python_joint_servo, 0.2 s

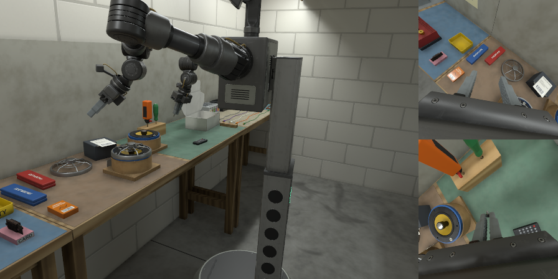R joints 97 40 -111 125 -72 -26 23, 500 -259 176, 37 -1 -93, -47 -87 -18, 8. L joints 122 58 -125 136 -77 -38 5, 513 421 304, 66 24 -71, 35 -94 0, 50. Torso joints 862. Base. Camera -191 1304 531, 29 -91 -29, -95 -31 3
right.servo_j([1.697, 0.690, -1.936, 2.181, -1.248, -0.458, 0.407])
right.gripper.move(0.008)
left.servo_j([2.132, 1.005, -2.184, 2.368, -1.340, -0.666, 0.090])
left.gripper.move(0.050)
torso.move(0.862)
base.move(0.000, 0.000, 0.000)

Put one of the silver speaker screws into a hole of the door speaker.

right.servo_j([1.685, 0.568, -1.924, 2.103, -1.197, -0.439, 0.441])
right.gripper.move(0.000)
left.servo_j([2.129, 1.006, -2.184, 2.368, -1.337, -0.670, 0.088])
torso.move(0.863)
